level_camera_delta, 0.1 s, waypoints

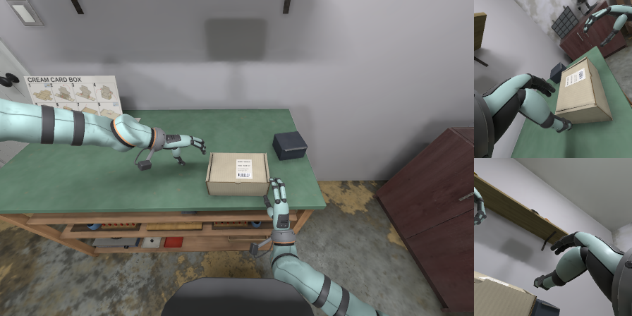R 99 456 282, -21 17 96, 20 -96 22, 61, tips 13 2 105, 18 76 105, 4 76 105. L -143 417 382, 23 97 12, -85 26 -46, 62, tips 12 -2 105, 18 -76 105, 3 -77 106. Base. Head 1 44. Camera 1428, 0 74 67, 100 0 0

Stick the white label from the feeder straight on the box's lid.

R501500501500498500499t500500500i500500500m500500500 L498500500500500500499t500500500i500500500m500500500 B501500500 E498500
